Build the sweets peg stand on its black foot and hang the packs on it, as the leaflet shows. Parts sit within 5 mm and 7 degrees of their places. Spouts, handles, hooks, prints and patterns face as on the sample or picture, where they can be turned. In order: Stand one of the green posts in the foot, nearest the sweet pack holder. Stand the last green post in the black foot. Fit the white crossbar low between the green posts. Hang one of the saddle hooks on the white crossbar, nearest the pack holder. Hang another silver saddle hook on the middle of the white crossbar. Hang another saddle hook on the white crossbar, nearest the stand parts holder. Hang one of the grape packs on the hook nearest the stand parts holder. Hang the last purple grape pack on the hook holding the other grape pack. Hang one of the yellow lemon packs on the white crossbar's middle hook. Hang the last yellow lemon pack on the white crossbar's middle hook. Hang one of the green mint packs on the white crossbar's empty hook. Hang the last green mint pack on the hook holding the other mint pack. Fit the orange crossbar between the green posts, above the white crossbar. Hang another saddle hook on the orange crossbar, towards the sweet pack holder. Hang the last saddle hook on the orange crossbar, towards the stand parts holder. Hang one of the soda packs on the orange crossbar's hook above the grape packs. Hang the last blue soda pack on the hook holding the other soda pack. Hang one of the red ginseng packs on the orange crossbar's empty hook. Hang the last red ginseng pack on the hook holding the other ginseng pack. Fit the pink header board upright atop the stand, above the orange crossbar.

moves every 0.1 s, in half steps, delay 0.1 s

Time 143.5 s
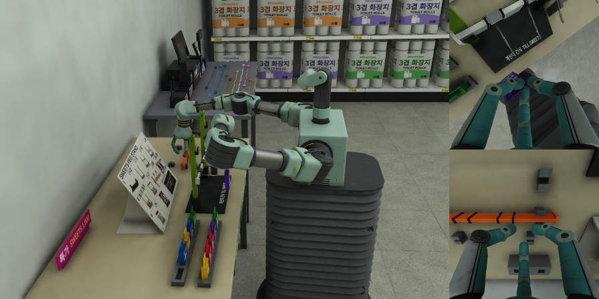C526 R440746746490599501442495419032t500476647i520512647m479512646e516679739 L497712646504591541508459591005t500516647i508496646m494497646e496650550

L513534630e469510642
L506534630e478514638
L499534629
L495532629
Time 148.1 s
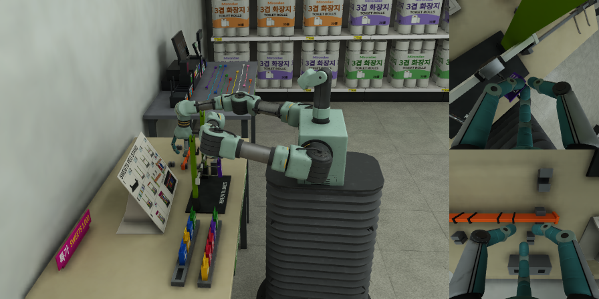C526 R440746746490599501442495419032t500476647i520512647m479512646e516679739 L487727697503589545513455588004t500516647i508497645m494499645e487668600

Li495500498m504498499e492576498
Li498500499m501499499
Lt500501500i501500500m499500500
Lt500503500i502498500m498498500
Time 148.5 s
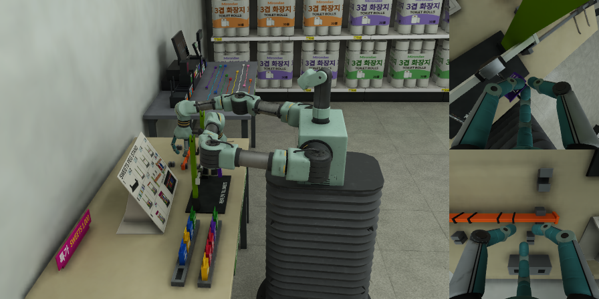C526 R440746746490599501442495419032t500476647i520512647m479512646e516679739 L487727697503589545513455588005t500516647i508497645m493500645e486677600

L503498499t500501500
L503490499t500499500
L503484502501500505500i502498501
L504478500504500516500i502498501
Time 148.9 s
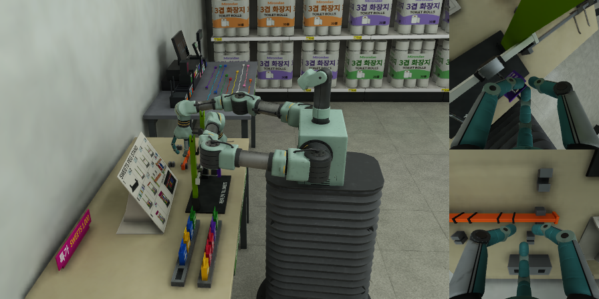C526 R440746746490599501442495419032t500476647i520512647m479512646e516679739 L487727697503589545513455588008t500517647i509496645m492498645e486677600

L507478500507502527500i503498500m498498500
L512478495510502538500i503498501m495496501
L513478494510502543500i503498501m495496501
L511480493505502544500i502498501m496496501
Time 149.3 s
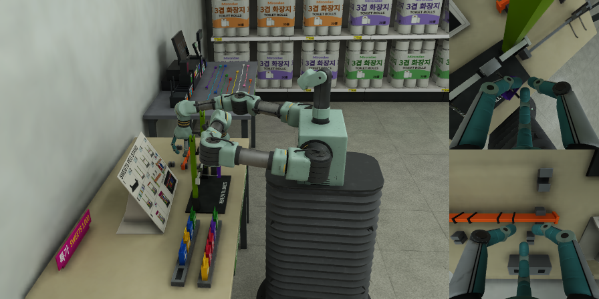C526 R440746746490599501442495419032t500476647i520512647m479512646e516679739 L487723697486586549522455586013t500516647i513494646m488495646e486672599

L508486493494502543500
L508492493481502540500
L508494493475502539500m500499501
L509496492472502537500
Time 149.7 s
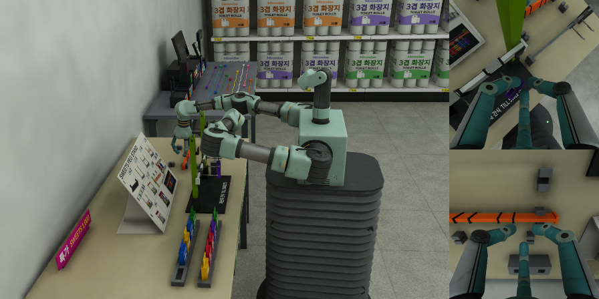C526 R440746746490599501442495419032t500476647i520512647m479512646e516679739 L488722696469584545532465588016t500516647i514493646m486492646e488666601

L509496492472502537500
L509496492469500538500
L509496492469500538500
L508498491468502535500e547460571
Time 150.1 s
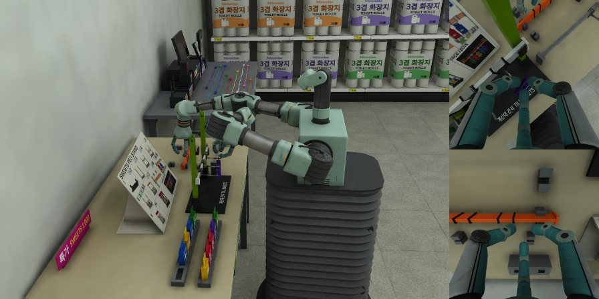C526 R440746746490599501442495419032t500476647i520512647m479512646e516679739 L489722695449581529538491592016t500516647i514493646m486492647e496652615

L507502492466504531500
L505506491462506526500
L506510494459508523500
L504512493461508519500
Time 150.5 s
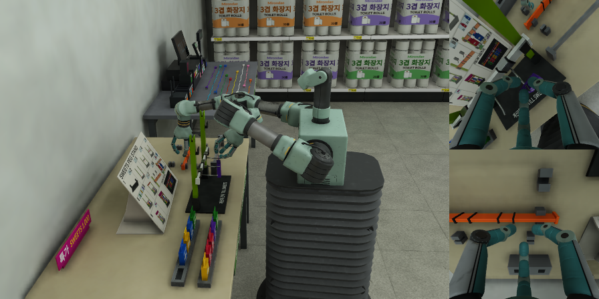C526 R440746746490599501442495419032t500476647i520512647m479512646e516679739 L489723693437577514540517590016t500516647i514493646m486492647e504646626

L503512495468506516500
L496514495478504510500
L488514497487502506500
L478510499
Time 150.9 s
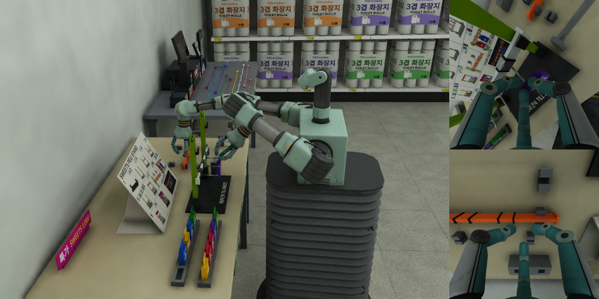C526 R440746746490599501442495419032t500476647i520512647m479512646e516679738 L488725693432573504541533585016t500516647i514493646m486492647e509646633

L472506500
L472500500
L475498499
L484496500
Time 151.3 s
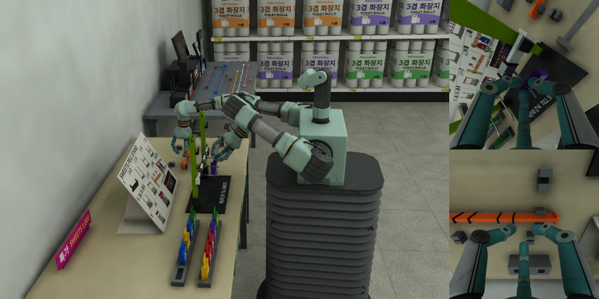C526 R440746746490599501442495419032t500476647i520512647m479512646e516679738 L484726693432573504541534584016t500516647i514493646m486492647e508647633

hold
hold
hold
hold
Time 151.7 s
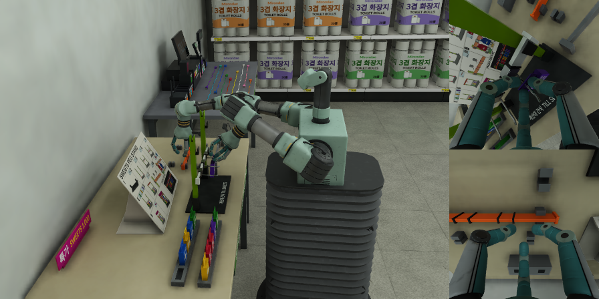C526 R440746746490599501442495419032t500476647i520512647m479512646e516679739 L482726693432573504541534584016t500516647i514493646m486492647e508647632

hold
hold
hold
hold
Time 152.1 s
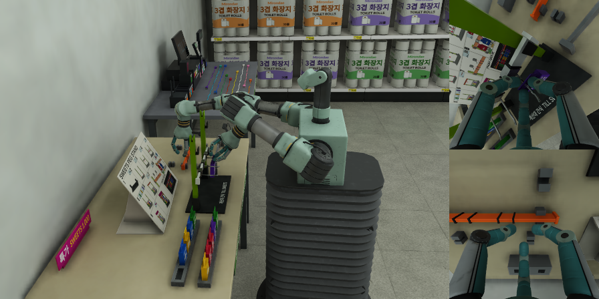C526 R440746746490599501442495419032t500476647i520512647m479512646e516679739 L482726693432573504541534584016t500516647i514493646m486492647e508647632

hold
hold
hold
L494496494
L489494491
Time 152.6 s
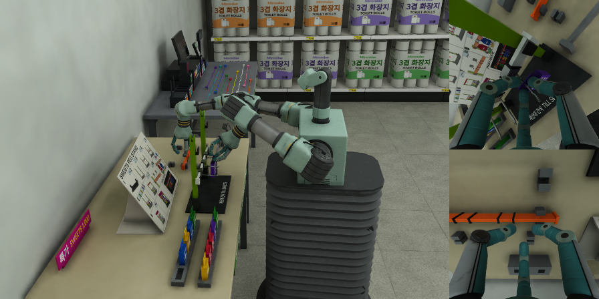C526 R440746746490599501442495419032t500476647i520512647m479512646e516679739 L482726693432573504541534584016t500516647i514493646m486492647e508647632

L489494491
L494494494
L507492495
L517484494
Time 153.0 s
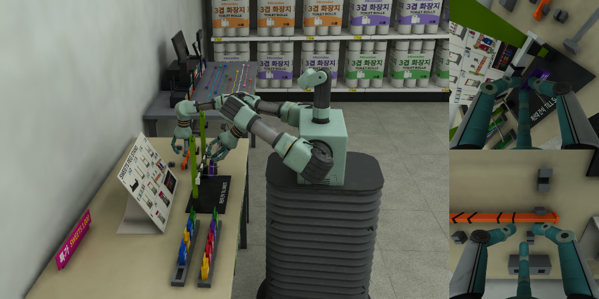C526 R440746746490599501442495419032t500476647i520512647m479512646e516679739 L481726692432573504541534584016t500516647i514493646m486492647e507647631

L529468489
L533454482502500497500
L527452458507498492500
L515460430511496485500
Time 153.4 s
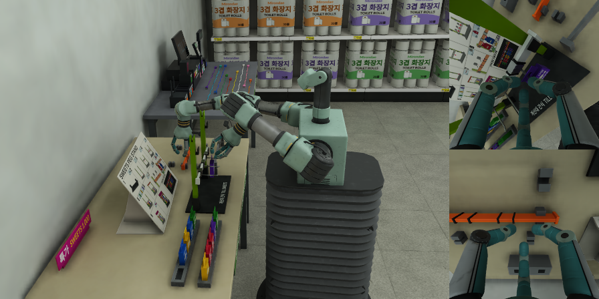C526 R440746746490599501442495419032t500476647i520512647m479512646e516679739 L485721691432574504542533585016t500516647i514493646m486492647e508644630

L503470398514494480500
L497478381515492474500
L497482369517492471500e435506340
L499488366518492469500
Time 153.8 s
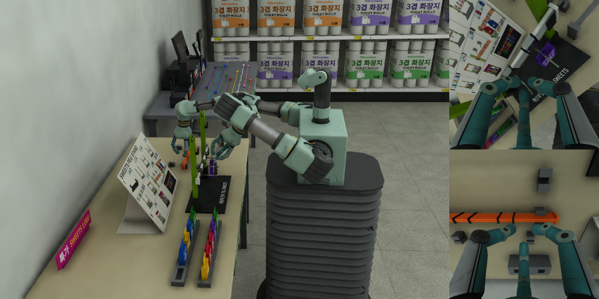C526 R440746746490599501442495419032t500476647i520512647m479512646e516679738 L486716673443582509542520589016t500516647i514493646m486492647e499638607

L499494366520492470500
L499500366520490470500
L499508366520490470500
L499512366518490469500
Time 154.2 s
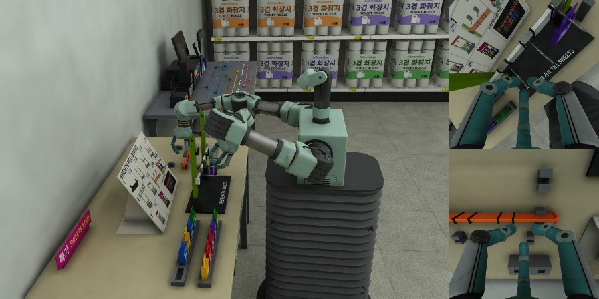C526 R440746746490599501442495419032t500476647i520512647m479512646e516679739 L486716651457589517539502592016t500516647i514493646m486492647e493643576

L498518367519490467500
L498522367519490467500
L497526369521490468500
L495528368521490468500
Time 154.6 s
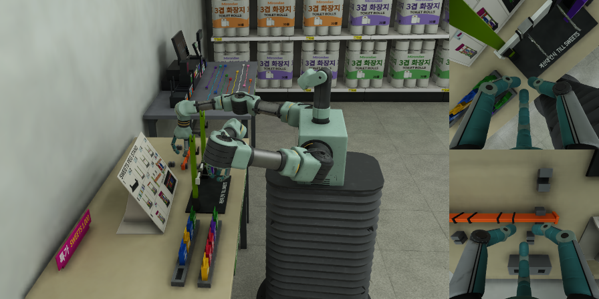C526 R440746746490599501442495419032t500476647i520512647m479512646e516679739 L486720629473593525533484593016t500516647i514493646m486492647e497654545

L493530369522490466500
L490532369522490466500
L489534371523490465500
L487536375522490466500
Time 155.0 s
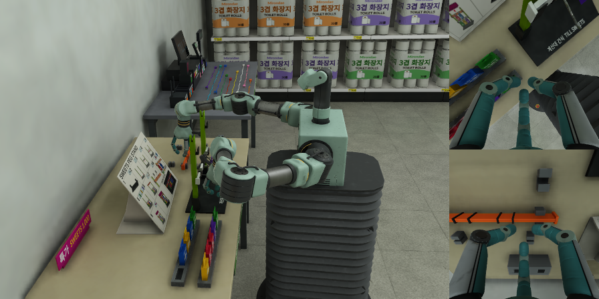C526 R440746746490599501442495419032t500476647i520512647m479512646e516679739 L485725608489592536523467591016t500516647i514493646m486492647e511668518

L488532385521490468500
L489528399519492472500
L492518426513494477500
L494512450508496486500
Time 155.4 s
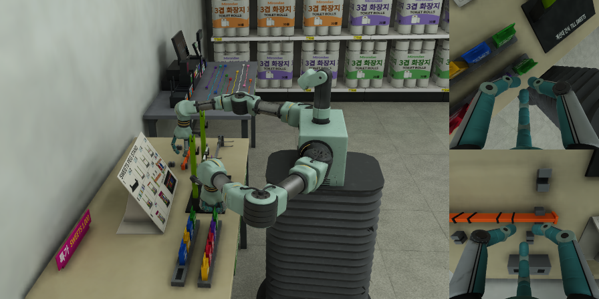C526 R440746745490599501442495419032t500476647i520512647m479512646e516679739 L484731590503588547511453588016t500516647i514492646m486492647e525676506

L496504475504498493500
hold
hold
hold
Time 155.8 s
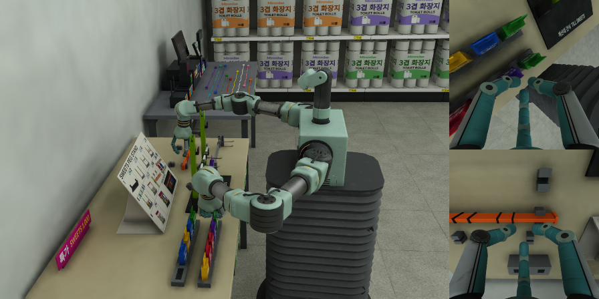C526 R440746745490599501442495419032t500476647i520512647m479512646e516679738 L483732587505587549509451587016t500516647i514492646m486492647e527677505

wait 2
L503498502
L502498504
hold
L502498504
hold
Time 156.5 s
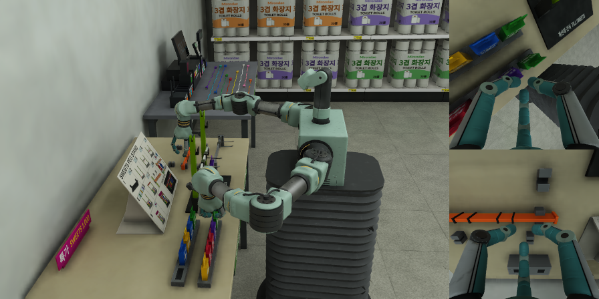C526 R440746745490599501442495419032t500476647i520512647m479512646e516679738 L483732587505587549509451587016t500516647i514492646m486492647e526677505

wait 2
L501504505
L500510512
L499524518498498499500e477500517
L498532520
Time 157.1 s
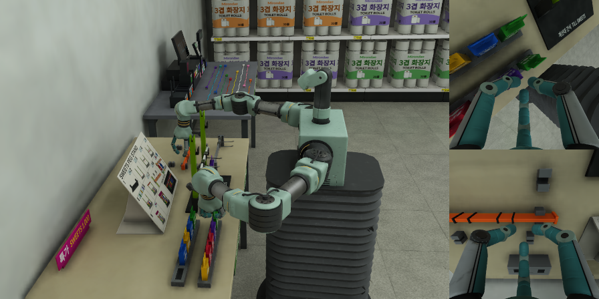C526 R440746745490599501442495419032t500476647i520512647m479512646e516679739 L483733589505587549509451587016t500516647i514492646m486492647e525677506

L498532515
L499528509
hold
hold
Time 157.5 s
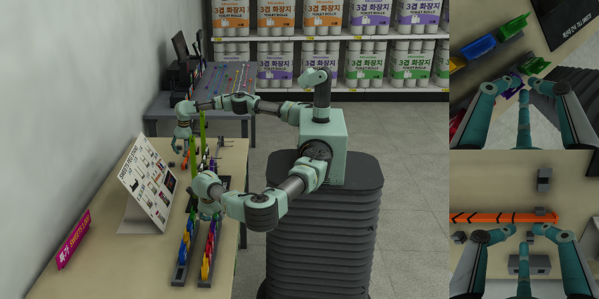C526 R440746745490599501442495419032t500476647i520512647m479512646e516679738 L483739591505588548508452587016t500516647i514492646m486492647e523678507

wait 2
Li497502500m503502500
hold
L503498499m503502500
Li497501500m503502500
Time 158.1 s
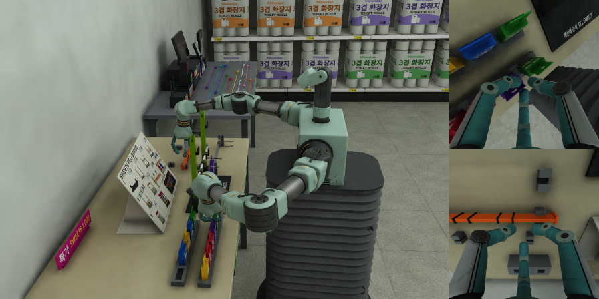C526 R440746746490599501442495419032t500476647i520512647m479512646e516679738 L483739591505588548508452587012t500516647i511494646m489493647e523678507

Li497501500m503502500
Li497501500m504502500
Li497502500
Li498501500
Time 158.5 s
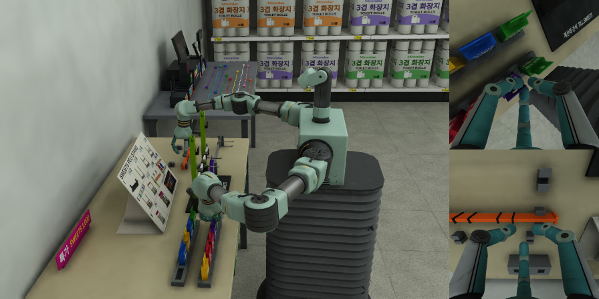C526 R440746745490599501442495419032t500476647i520512647m479512646e516679738 L483739590505588548508452587008t500516647i509495647m492495647e523678507

Li497502500m502501499
Li496502499m502501498
Li495502498
Li495501497
Lm504501498
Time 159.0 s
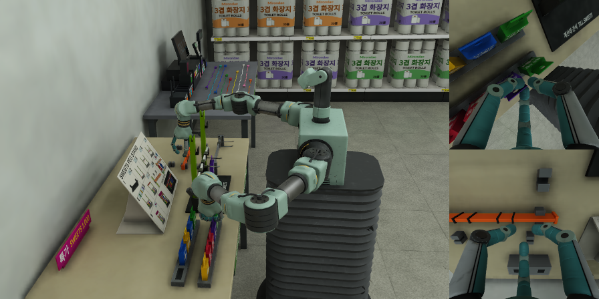C526 R440746745490599501442495419032t500476647i520512647m479512646e516679738 L483739590505588548508452587006t500516647i507497647m492496647e523678507

Li497500498m505500498
L502492501
L502482501
L498466503
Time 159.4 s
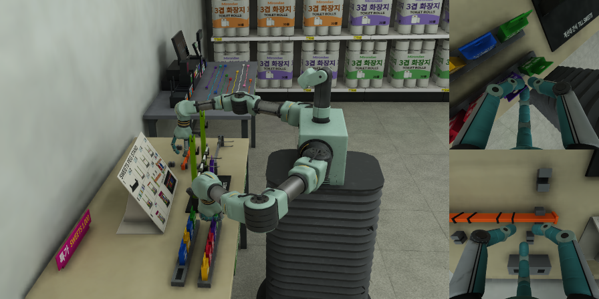C526 R440746745490599501442495419032t500476647i520512647m479512646e516679738 L483739590505588548508452587006t500516647i507496646m492496647e523678507

L489454503
L471448506
L449448508
L443444523
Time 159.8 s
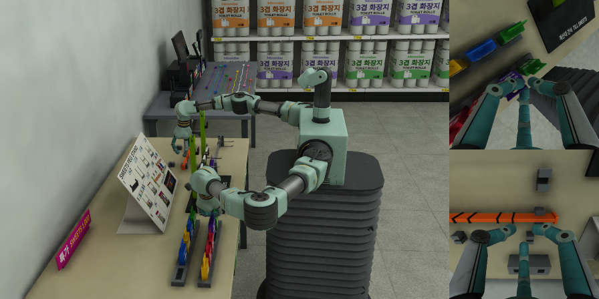C526 R440746745490599501442495419032t500476647i520512647m479512646e516679738 L481733591505588548508452587006t500516647i507496646m492496647e522676507

L455438541
L482426563499500502500e452458551
L507416580497500501500
L528414592
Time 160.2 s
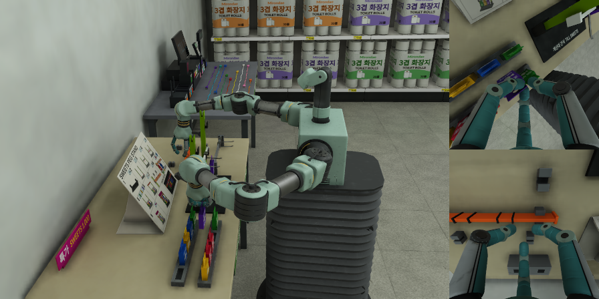C526 R439746745490599502442495419032t500476647i520512647m479512646e516679739 L473722598505588548508452587006t500516647i507496646m492496647e514669516

L548418597497498501500
L565434600497498501500
L576450600497500501500
L582470603497500501500
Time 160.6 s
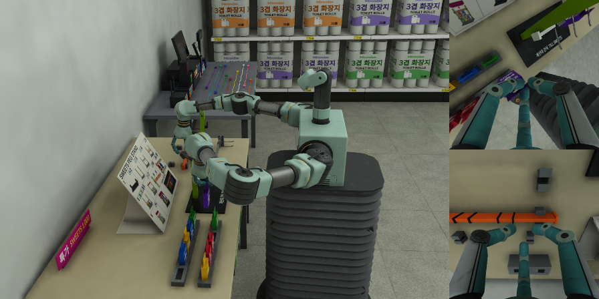C526 R440746746490599501442495419032t500476647i520512647m479512646e516679739 L480709614504589546508454588006t500516647i507496646m492496647e507662525

L581488607497500501500e454466580
L576504613497500501500
L567514617
L555524622498500499500
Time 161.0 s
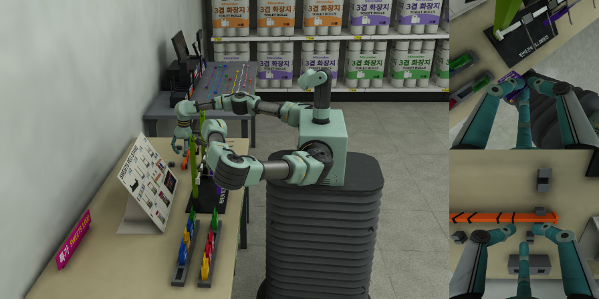C526 R440746746490599501442495419032t500476647i520512647m479512646e516679739 L491707629504590544508455589006t500516647i507496646m492496647e502657534

L541530625498500499500
L528534627
L518536628497500501500
L511536629
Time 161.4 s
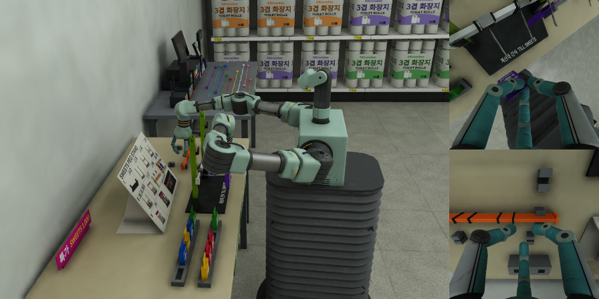C526 R440746746490599501442495419032t500476647i520512647m479512646e516679739 L498712650504590543508457590006t500516647i507496646m492496647e492656555

L505536628497500501500
L496536627
L490536626497498501500
L486534621
